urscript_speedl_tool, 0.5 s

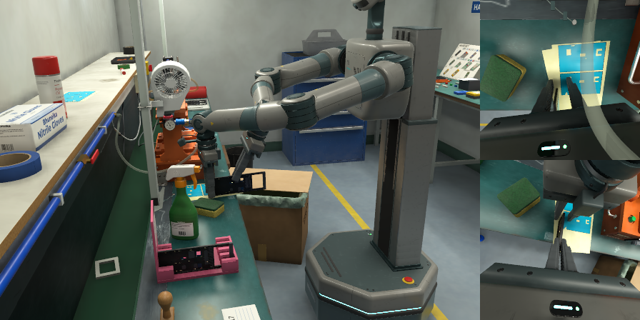R -34 565 1429, -43 90 6, -18 -15 97, 5. L -128 618 1422, 1 100 0, -27 0 96, 34. Base. Camera 632, -1 33 94, 100 3 0

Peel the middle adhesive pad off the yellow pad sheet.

speedl(in_tool([0.001, 0.000, 0.002, 0.00, 0.00, 0.00]), a=5) # right
rq_move(255) # right
speedl(in_tool([0.001, -0.006, -0.036, -0.01, 0.00, 0.01]), a=5) # left
rq_move(192) # left
set_base([0.000, 0.000, -0.002])
